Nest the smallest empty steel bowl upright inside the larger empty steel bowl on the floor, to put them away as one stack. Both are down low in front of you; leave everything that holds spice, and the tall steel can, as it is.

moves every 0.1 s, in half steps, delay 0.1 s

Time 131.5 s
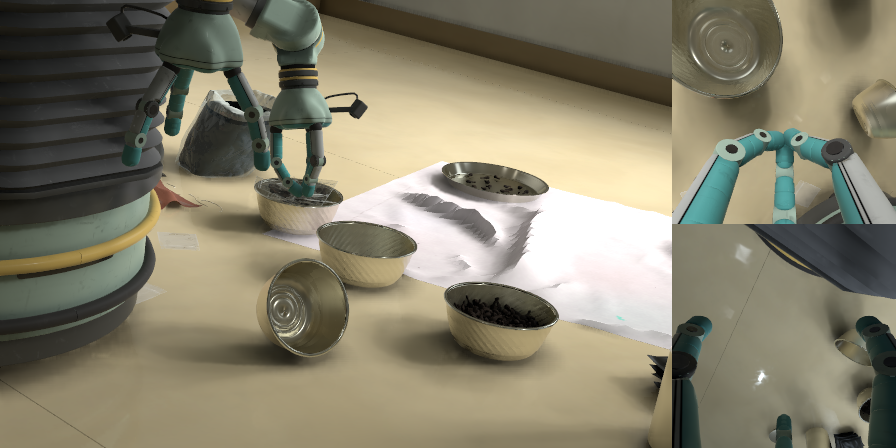C520 R472590543500600500562500579142t500418647i571541647m429541647e414528504 L505632657520595475559468426000t500508648i506495646m492496647e430546664

Lt500491495i493506495m509505494
L500498500500500500500t500494497i496504498m506503497
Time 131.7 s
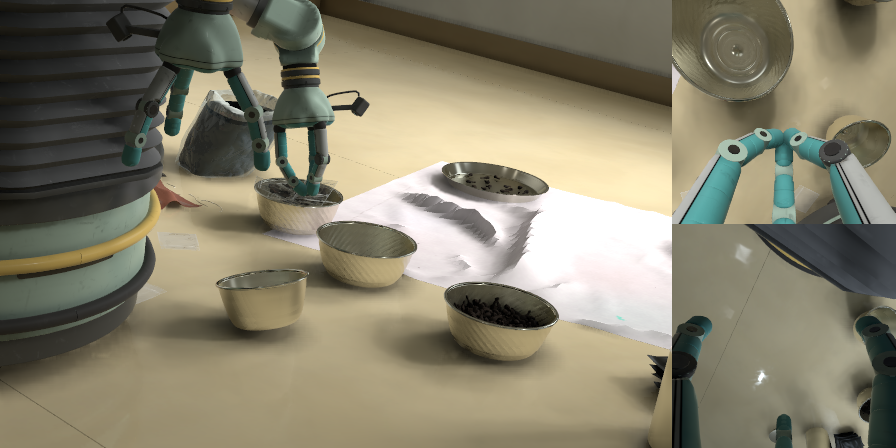C520 R472590543500600500562500579142t500418647i571541647m429541647e414528504 L506632659522594475561467428000t500507648i506495647m493496648e430546664

Lt500494497i495504498m506504497
hold
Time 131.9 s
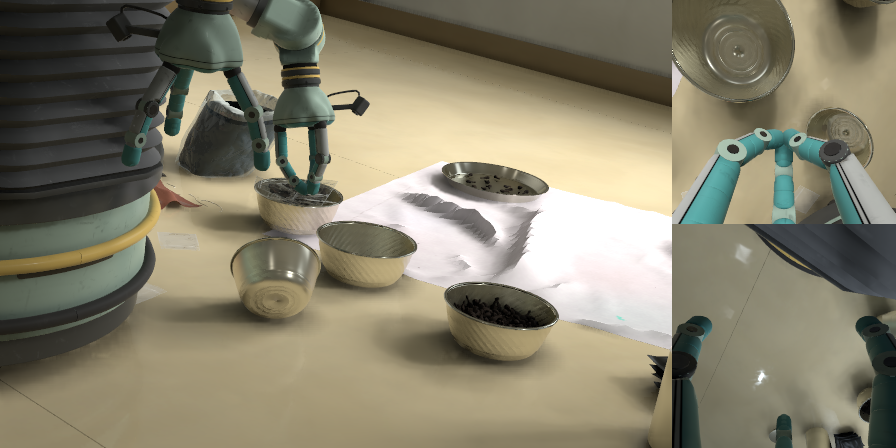C520 R472590543500600500562500579142t500418647i571541647m429541647e414528504 L506632659522594476561467428000t500506648i506495647m493496647e430546664

Li495504497
hold
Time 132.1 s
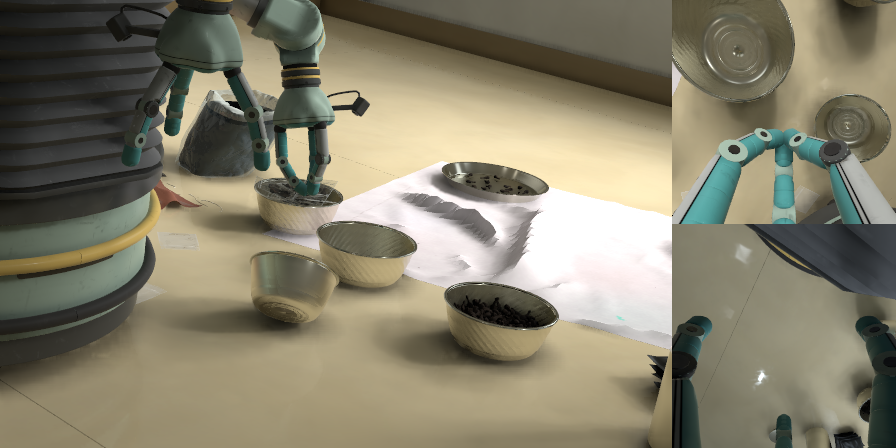C520 R472590543500600500562500579142t500418647i571541647m429541647e414528504 L506632659522594475561467428000t500507648i506495647m493496648e430546664

hold
hold
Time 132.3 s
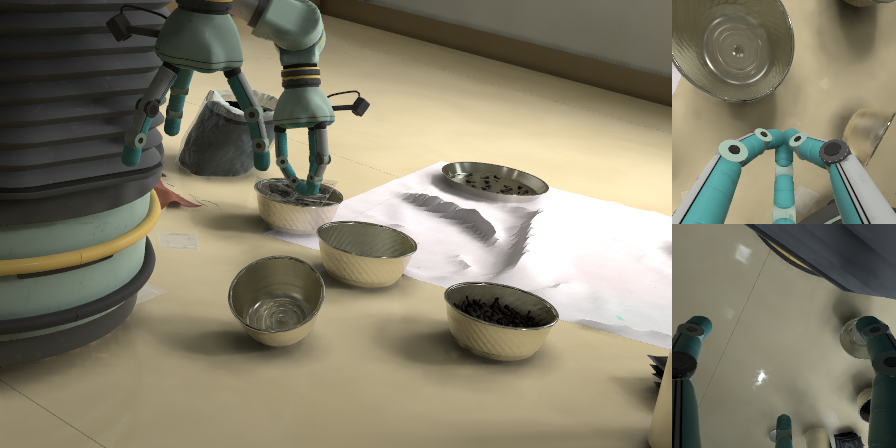C520 R472590543500600500562500579142t500418647i571541647m429541647e414528504 L506632659522594475561467428000t500507648i506496647m493496648e430546664

Lm506503497
hold
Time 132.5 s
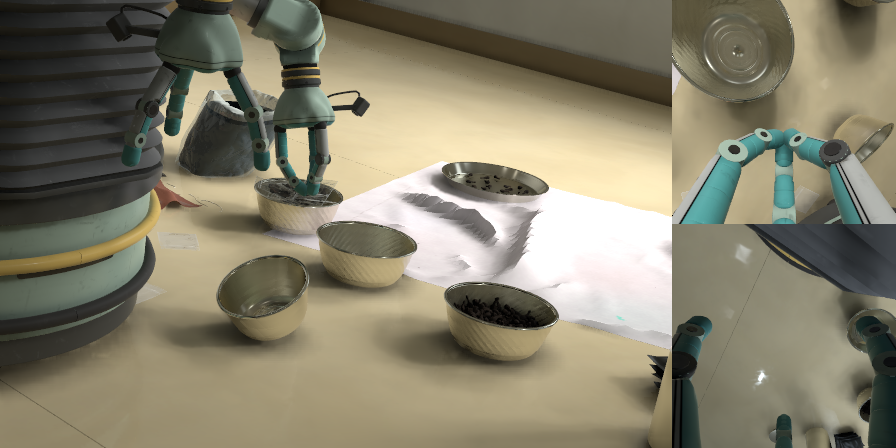C520 R472590543500600500562500579142t500418647i571541647m429541647e414528504 L506632659522594475561467428000t500507648i506496647m493496648e430546664

Lt500495497i496503497
hold
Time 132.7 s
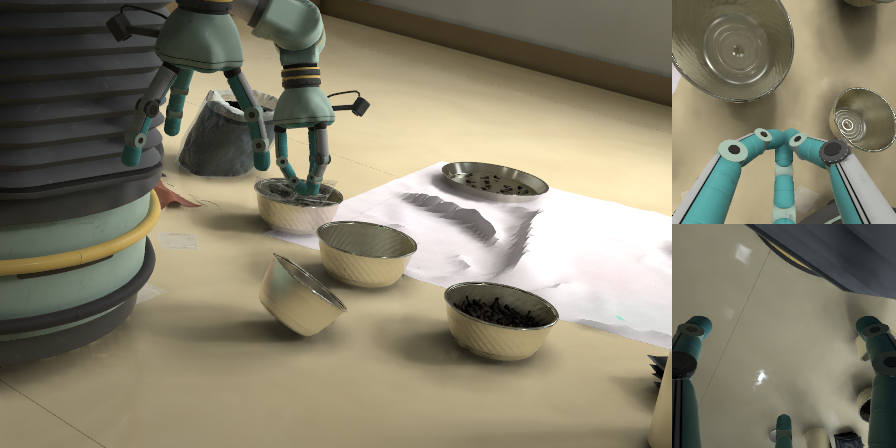C520 R472590543500600500562500579142t500418647i571541647m429541647e414528504 L506632659522594475561467428000t500507648i506495647m493496648e430546664

hold
hold
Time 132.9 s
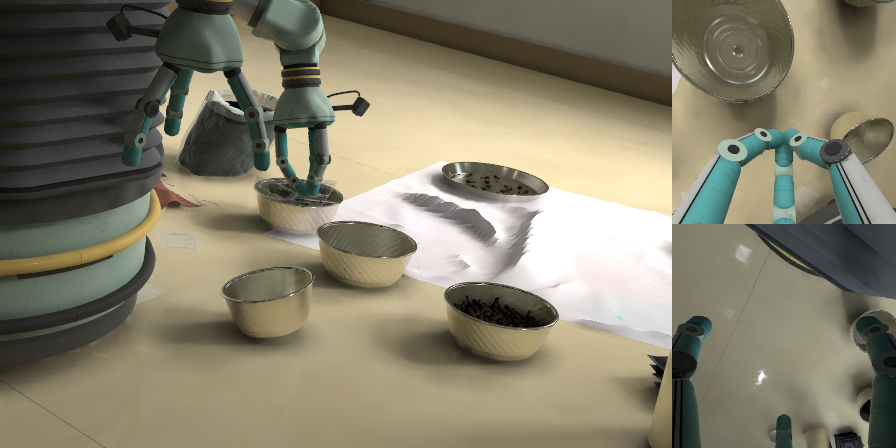C520 R472590543500600500562500579142t500418647i571541647m429541647e414528504 L506632659522594475561467428000t500507648i506495647m493496648e430546664

hold
hold
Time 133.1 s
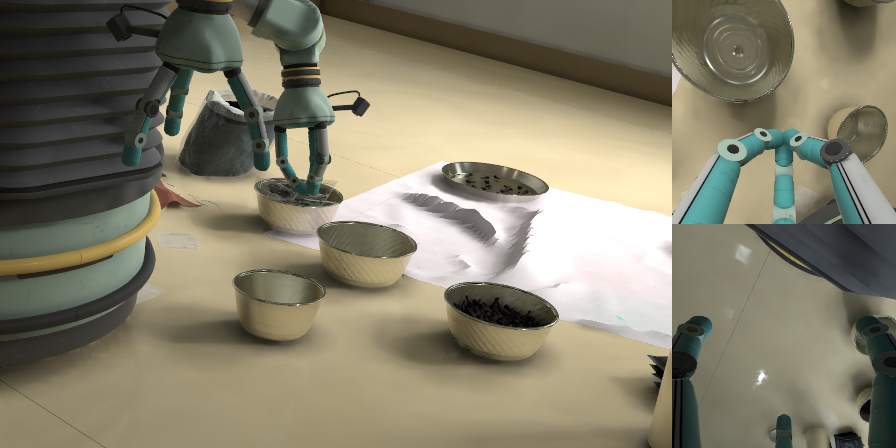C520 R472590543500600500562500579142t500418647i571541647m429541647e414528504 L506632659522594475561467428000t500507648i506495647m493496648e430546664

hold
hold
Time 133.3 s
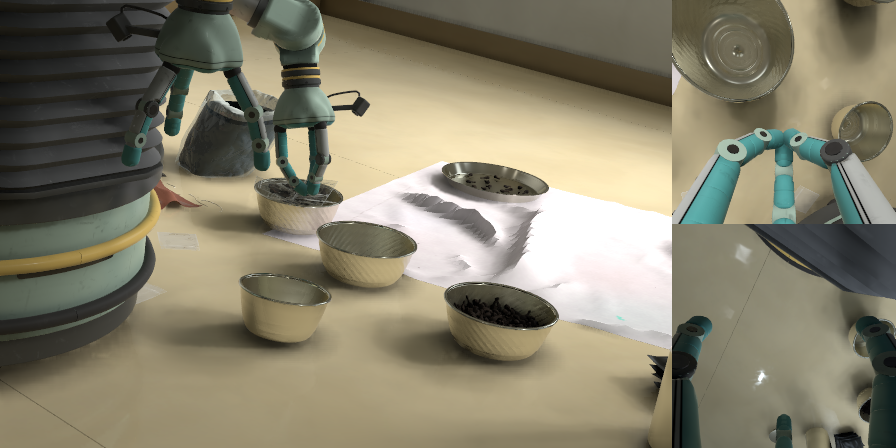C520 R472590543500600500562500579142t500418647i571541647m429541647e414528504 L506632659522594475561467428000t500507648i506495647m493496648e430546664

hold
hold
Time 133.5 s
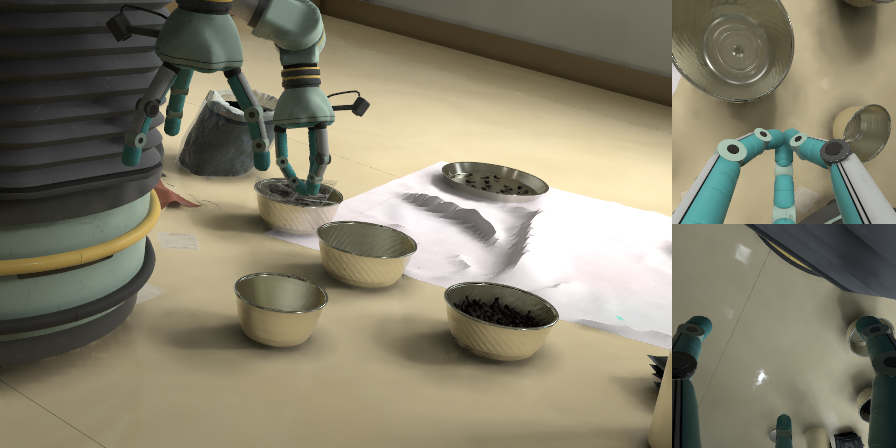C520 R472590543500600500562500579142t500418647i571541647m429541647e414528504 L506632659522594475561467428000t500507648i506495647m493496648e430546664

hold
hold
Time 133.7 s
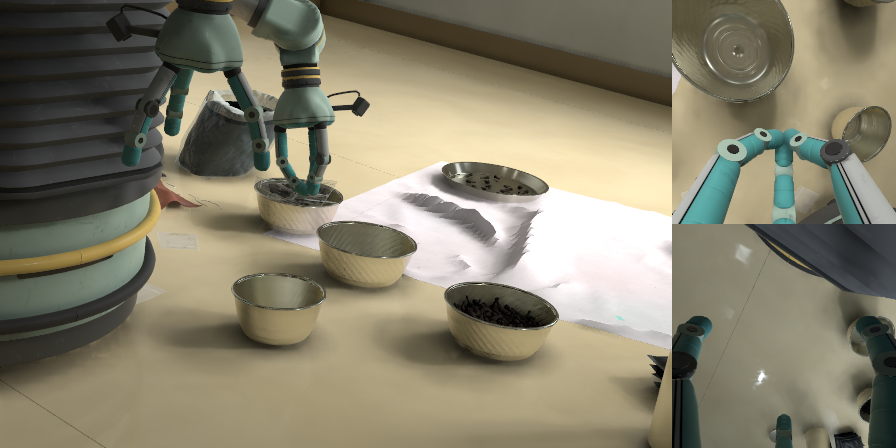C520 R472590543500600500562500579142t500418647i571541647m429541647e414528504 L506632659522594475561467428000t500507648i506495647m493496648e430546664

hold
Lm505502497
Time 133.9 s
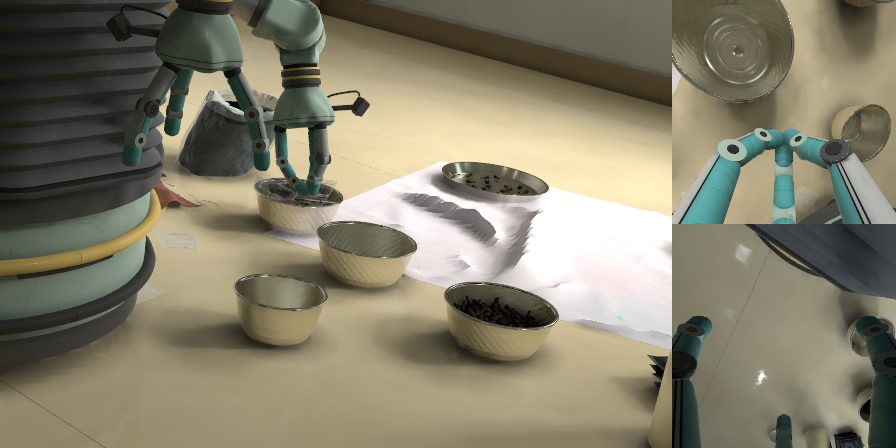C520 R472590543500600500562500579142t500418647i571541647m429541647e414528504 L506632659522594475561467428000t500507648i506495647m493496648e430546664

hold
hold
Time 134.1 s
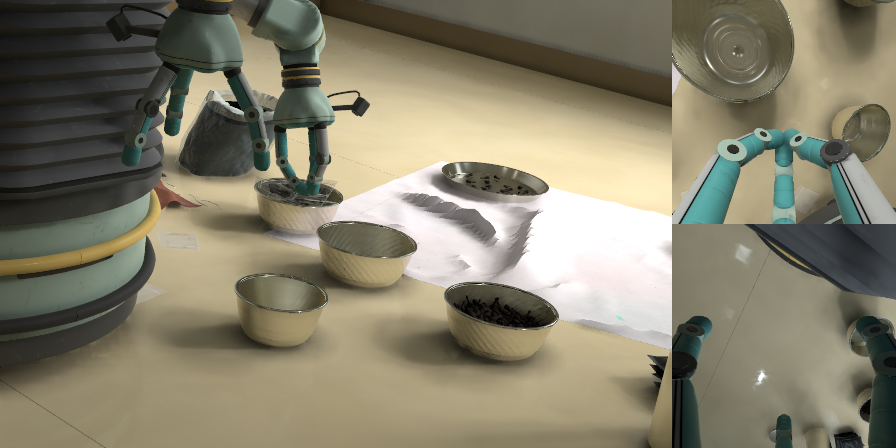C520 R472590543500600500562500579142t500418647i571541647m429541647e414528504 L506632659522594475561467428000t500507648i506495647m493496647e430546664

Lt500495497i496503498
hold
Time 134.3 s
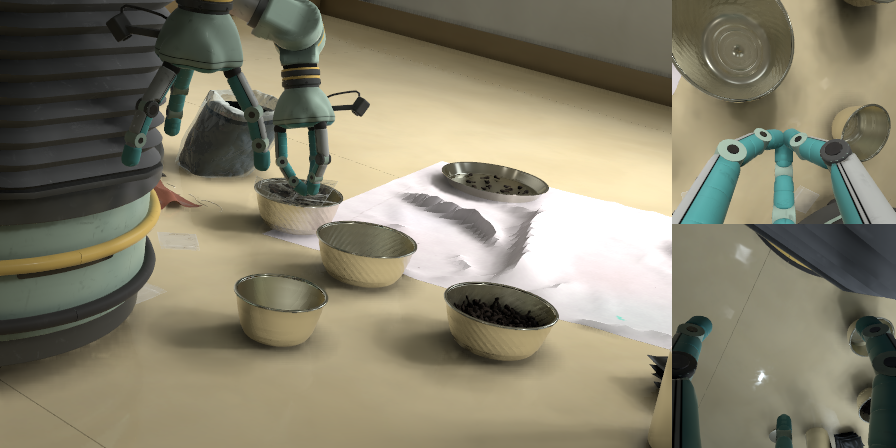C520 R472590543500600500562500579142t500418647i571541647m429541647e414528504 L506632659522594475561467428000t500507648i506495647m493496647e430546664

hold
L495500488t500497498i498503498m504502498
L489506474t500505499i505499499m496498499
